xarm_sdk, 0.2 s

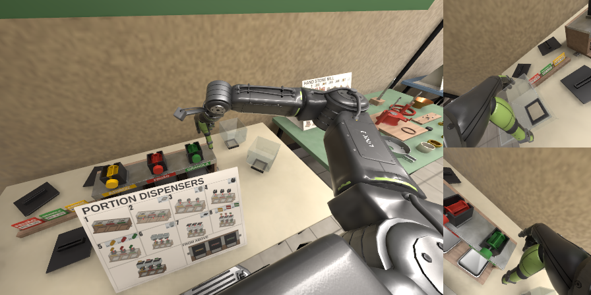R 520 -122 244, -5 -1 -100, 99 13 -5, 65, tips 15 -8 124, 15 102 125, 6 43 74, -10 40 66, -22 39 60. L 379 608 209, -1 0 -100, -100 0 1, 96, tips 15 15 121, 21 -114 119, 4 -112 124, -12 -112 118, -28 -107 101. Base. Head -21 45. Camera 98 -26 618, 66 -26 -70, -37 -93 0
right.set_servo_cartesian([520.3, -122.5, 244.3, -177.0, 0.0, 97.5])
right.set_gripper_position(577)
right.move_thumb(14.8, -7.8, 124.0)
right.move_index(15.2, 101.5, 125.1)
right.move_middle(6.2, 43.2, 74.3)
right.move_ring(-10.0, 40.1, 66.2)
right.move_little(-21.5, 38.8, 59.6)
left.set_servo_cartesian([379.3, 608.3, 209.3, 179.5, -0.3, -90.0])
left.set_gripper_position(850)
left.move_thumb(15.3, 15.2, 120.8)
left.move_index(21.3, -113.6, 119.1)
left.move_middle(3.7, -111.5, 123.9)
left.move_ring(-12.4, -111.9, 118.2)
left.move_little(-28.4, -106.8, 100.6)
base.move(0.0, 0.0, 0.0)
head.move(-21.5, 44.8)

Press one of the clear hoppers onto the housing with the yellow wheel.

right.set_servo_cartesian([509.9, -173.5, 236.3, -177.7, -0.1, 103.0])
right.set_gripper_position(579)
right.move_thumb(15.6, -8.4, 124.3)
right.move_index(14.3, 101.7, 125.1)
right.move_middle(6.2, 43.3, 74.3)
right.move_little(-21.3, 38.7, 59.7)
left.set_servo_cartesian([398.9, 565.8, 236.2, 179.3, -0.7, -89.9])
left.move_thumb(13.2, 0.2, 123.8)
left.move_index(21.3, -106.7, 122.1)
left.move_middle(4.6, -101.2, 125.8)
left.move_ring(-12.4, -111.7, 118.5)
left.move_little(-28.4, -104.8, 101.6)
